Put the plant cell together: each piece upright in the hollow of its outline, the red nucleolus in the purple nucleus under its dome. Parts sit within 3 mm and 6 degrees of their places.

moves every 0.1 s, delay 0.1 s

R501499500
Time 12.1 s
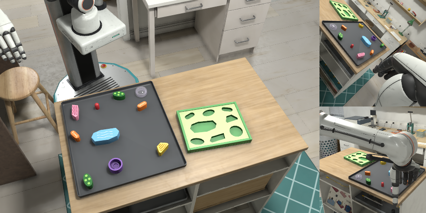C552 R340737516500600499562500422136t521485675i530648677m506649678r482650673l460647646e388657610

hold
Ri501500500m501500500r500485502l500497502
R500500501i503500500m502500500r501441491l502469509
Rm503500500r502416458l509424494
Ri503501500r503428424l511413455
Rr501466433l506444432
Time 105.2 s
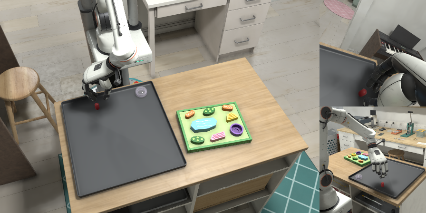C552 R434772475501600500401501510023t521544677i534589678m509589678r486557594l470555585e442658557

R495511499
R489521500
R488526501
R491525500t500502500i500498500m500498500
R496520499500500501500t500505499i500498499m500498499r500500499l500500499
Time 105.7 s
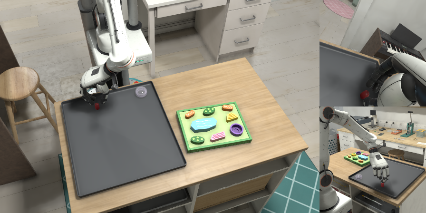C552 R430780476500600500401500510023t521544677i534589678m509589678r486557594l470555585e443659554

R499516499t500502500i500498500m500498500r499500500l500501500
R500509499r500500501l500500501
Rr500500501l500500501
hold
Rt500503500i500497500m500497500
Rt500506500i500495500m500495500
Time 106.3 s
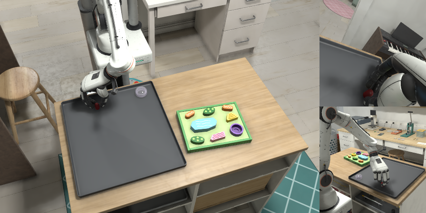C552 R429786476500600500401500510019t521546677i534587678m509587678r486557594l470555585e444660551

Ri500494500m500495500
Rt500505500i500494500m500495500
Rt500503499i499498499m500499499r500500499
Rt500505498i499498499m500499499r500501497l501501497
Rr500500496l501500496
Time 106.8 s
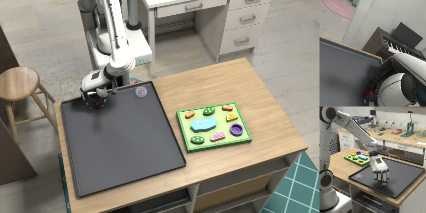C552 R429785476500600500401500510011t521549678i534582679m509582678r486557594l469555585e444660551

Rr500500496l501501496
Rt501504499r500500496l500500496
hold
Rm500498499r500501497l500501498
R500500498
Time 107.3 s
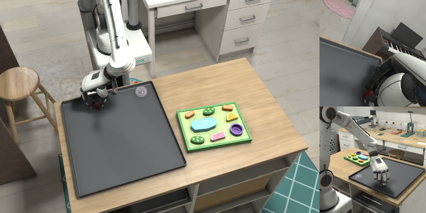C552 R429786476500600500401500510012t521550677i534583679m509583678r486557588l470556579e444660551

R500491498
R502481498
R509471497500498500500
R518468494500495500500
R532476490501491500500
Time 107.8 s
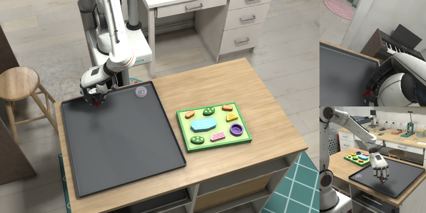C552 R430777476500600500400500509012t521550677i534583679m509583678r486558587l470557578e443658556

R545488487501487500500
R555496485500484500500
R561500484500482500500
R562502484500481499500
R561502484500481498500
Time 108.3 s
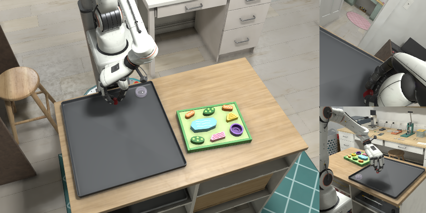C552 R455770470498600500401498484012t521550677i534583679m509583678r486558587l470557578e448659555

R561501485500482498500
R562501484500482499500
R562501484500482499500
R563501484500481498500
R562502484500481498500
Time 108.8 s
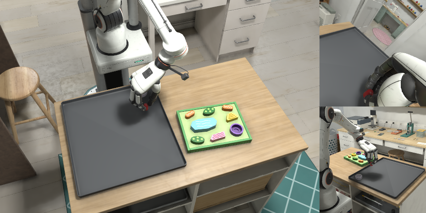C552 R489770463498600500412498452012t521550677i534583679m509583678r486558587l470557578e459663549

R562502484500481498500
R563501484500481498500
R562501484499482498500
R563501484499481498500
R563501484500481498500
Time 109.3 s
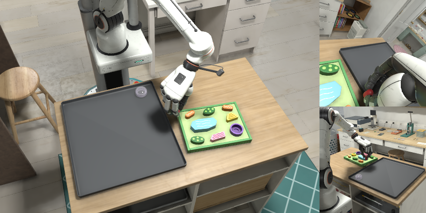C552 R522770456498600500434498425012t521550677i534583679m509583678r486558587l470557578e472670543

R563501483500481498500
R563502483499481498500
R563502484499482498500
R562501485499482498500
R558501485499483498500
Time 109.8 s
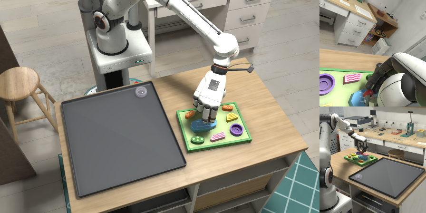C552 R556770449498600500464499407012t521550677i534583679m509583678r486558587l470557578e487682537

R553502485500484498500
R543505487500487498500
R529509491499492497500
R516514494499496497500
R507517496499498498500
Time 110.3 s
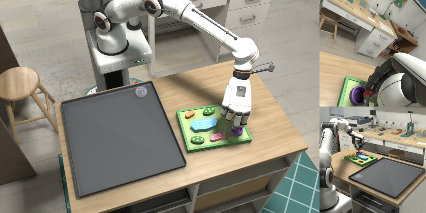C552 R581772444499600500489499401012t522550677i534583679m509583678r486558587l470557578e498697531

R502516496
R501512497
R501506498
hold
hold
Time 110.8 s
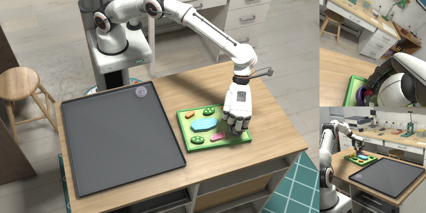C552 R582778444500600499490499401012t522550677i534583679m509583678r486558587l470557578e499698531

hold
R501502497
R501503497
R501504497
R501504498
hold
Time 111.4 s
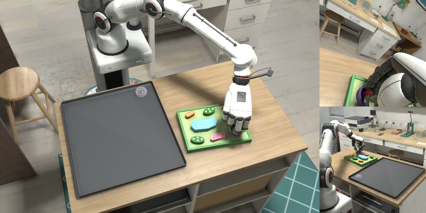C552 R582779443500600499490499401012t522550677i534583679m509583678r486558587l470557578e499698531

hold
Rt500502500i500498500m500499500
Rt500499500i500499500m500499500
Ri500501500m500501500
Rt500498500i500502500m500502500
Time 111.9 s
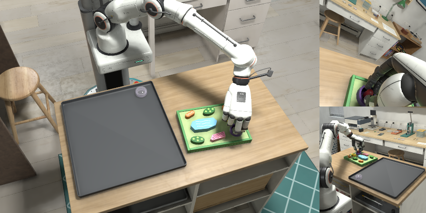C552 R582779443500600499490499401012t521550677i534583679m509583678r486558587l470557578e499698531

Rt500498500i500503500m500503500
Rt500497500i500503500m500503500
Rt500496500
Rt500496500
Ri500502500
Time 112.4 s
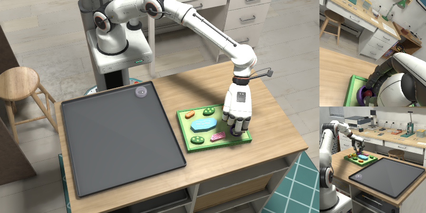C552 R582779443500600499490499401017t521548676i534586679m509587678r486558587l470557578e499698531

Rt500497501
hold
hold
R501495497i500499500
R500488498500501500500
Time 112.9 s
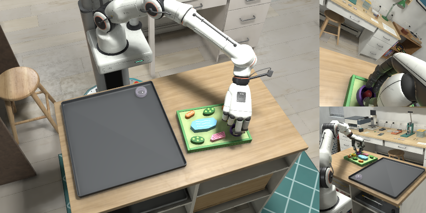C552 R582778443500600499490499401022t521544677i534588679m509587678r486558587l470557578e499698531

R495481501500503500500t500501500r500500502l500499502
R487479506500506500500t500500499i500502500m500502500r500500503
R474485513501512500500t500494500i500508500m500508500r500498504l500500502
R463493520501518501500t500488500i500513500m500513500r500500503l500500502
R454498525501522501500t500484500i500516499m500517500r500500503l500500502
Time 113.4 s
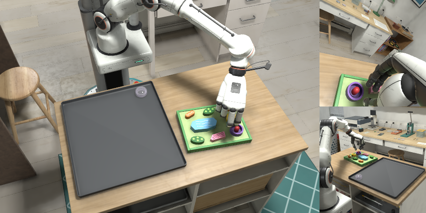C552 R573770448501600499476499403029t521541677i534592679m509592678r486557590l469557580e495691534

R449500528501524501500t500486500i500514500m500514500r500500503l500500502
R445502529501525501500i500509500m500509500l501500502
R445502530501525502500
R446502529502525502500l501499501
R445502530502526502500l500499501
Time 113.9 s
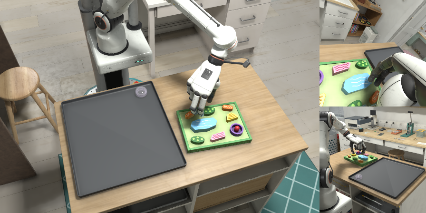C552 R544769464502600498435500424061t521525677i534608679m509608678r486557593l470556583e483676543

R446501529502525502500l500499501
R446501529502525502500
R444502530502526502500
R445503530502525502500
R445505530502526502500
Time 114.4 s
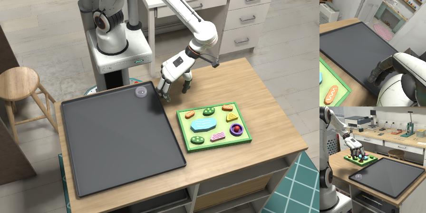C552 R514769481502600498407501462062t521525677i534608679m509608678r486557594l470555584e470666550

R446507529502526502500
R449509527502524502500
R455511524502521501500
R466511518502516501500
R480508511502510502500
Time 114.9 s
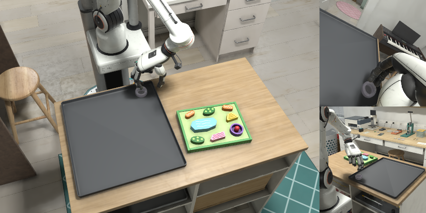C552 R487773495502600499400502505062t521525677i534608679m509609678r486557594l470555584e457660556

R491505504
hold
hold
hold
R500501499500500500500
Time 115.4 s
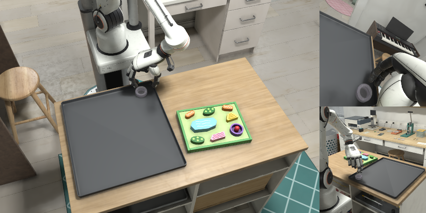C552 R483774498500600500401500510062t521525677i534608679m509609678r486557594l470555584e456660556

R499502499
R495510500
R490519500
R488524500
R491523500t500502500i500497500m500497500
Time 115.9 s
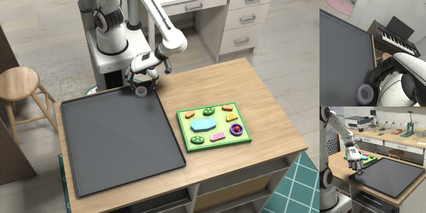C552 R480780498500600500401500510062t521525677i534608679m509609678r486557594l470555584e456660556

R495520500t500505499i499496499m500498499r499501499
R499516499t500502500i500498500m500498500r499501500
R500509498
Rt500499500r500500501
hold
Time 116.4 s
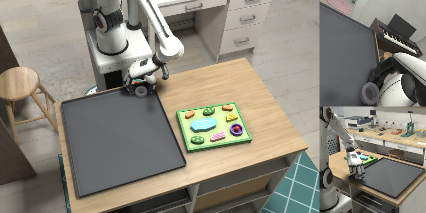C552 R478788498500600500401500510057t521527677i534606678m509606678r486557593l469555584e458661553

Rt500503500i500496500m500497500
Rt500505500i500493500m500495500
Rm500495500
Rt500505500i500494500m500495500
Rt500501500i499497500m500499500
Rt501505499i499496499m500498499r500500499l501500499
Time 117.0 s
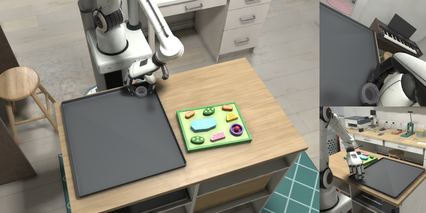C552 R478788498500600500401500510049t521530677i534600679m509601678r486557594l469555585e458661553

Rt501510498i499495498m500497498r500500496l501501496
Rt501512497i499494498m500496498
Rt501511498r500500496l501501496
Ri499493499m500495499r500500496l501501496
Rr500500496
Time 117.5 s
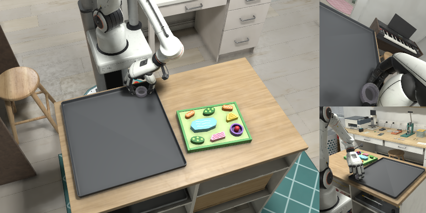C552 R478788498500600500401500510048t521531676i534600678m509601677r486557589l470556580e458661553

Rr500501496l500501497
Rm500496499r500501496l500501497
R500499499
R500491499r500501496l500501497
R501481498
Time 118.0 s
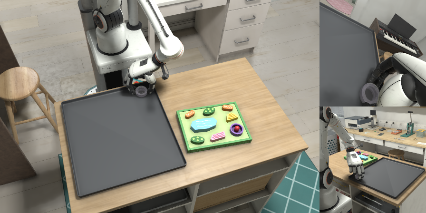C552 R478787498500600500401500510048t521531676i534600678m509601678r486558583l470558575e458661553

R507471494500497500500
R516466490500492500500r499502498l500501498
R529471483500486501500
R541482477501480502500
R549494472501476502500
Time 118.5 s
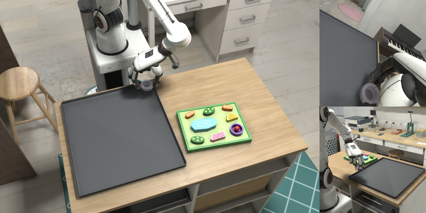C552 R487771494500600500400500495048t521531676i534600678m509601678r486560580l469560572e455660558

R553499470500473501500
R554501470499472501500
R555501470498472500500
R556501469498472500500
R556501469498472500500
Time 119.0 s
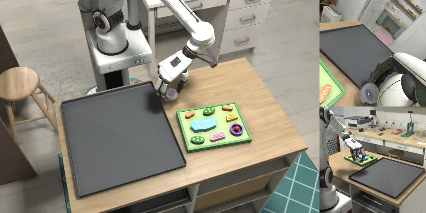C552 R519770477495600499418495443048t521531676i534600678m509601678r486560580l469560572e471667550

R555502470499472499500
R555501470499472499500
R554501470498472499500
R556501469497471498500
R554501470497472498500
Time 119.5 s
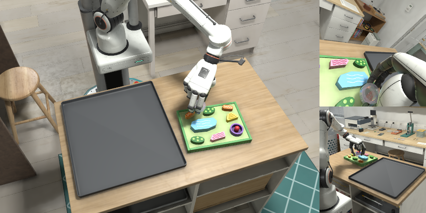C552 R546770463495600496454494412048t521531676i534600678m509601678r486560580l469560572e480673546

R553501470498473498500
R553501470498473498500
R553501470498473497500
R545504475498477497500
R534507480498483497500t500511498i500494499r500501499
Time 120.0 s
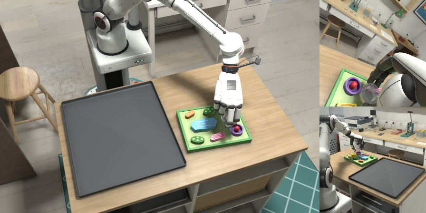C552 R574770448498600492502492400048t521531676i534600678m509601678r486560580l469560572e489682539

R520510487498490497500
R510512492498495498500
R504512496499498498500
R502509498
R501505498
